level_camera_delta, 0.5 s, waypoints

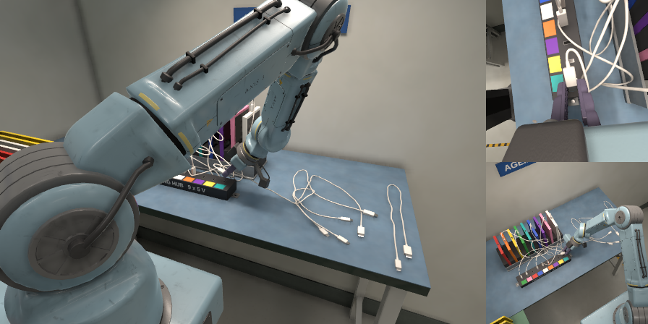R -49 396 714, -62 74 25, 38 0 93, 15. Camera 1271, 0 45 89, 100 0 0

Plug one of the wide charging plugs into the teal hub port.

R500504502500501500485
